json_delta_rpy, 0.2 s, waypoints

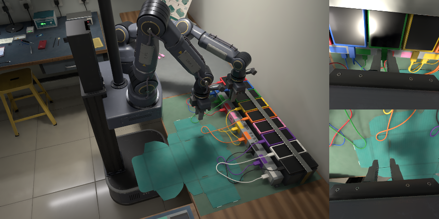R 274 -342 142, 0 0 -100, 0 -100 0, 26. L 497 -244 95, -3 0 -100, -2 -100 0, 12. Base. Camera -100 -1078 998, 20 68 -71, 96 -29 -2

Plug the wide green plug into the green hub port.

{"right": {"position": {"x": 0.8, "y": 0.0, "z": -0.3}, "rotation": {"roll": 0.0, "pitch": 0.1, "yaw": 0.0}}, "left": {"position": {"x": 11.7, "y": 1.7, "z": 2.1}, "rotation": {"roll": -0.3, "pitch": -2.3, "yaw": 0.4}, "grip": 0.00}}
